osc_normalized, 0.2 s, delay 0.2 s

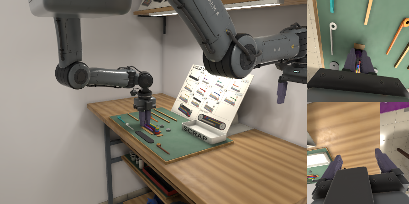R 636 -194 224, 0 0 -100, 0 -100 0, 94. L 370 348 31, -1 0 -100, 100 0 -1, 18. Base. Camera -161 -628 452, 49 83 -28, 86 -51 0

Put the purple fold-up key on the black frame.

[0.000, 0.000, 0.000, 0.000, 0.000, 0.000, -1.00, 0.000, 0.000, 0.000, 0.000, 0.000, 0.000, 0.29, 0.000, 0.000, 0.000]
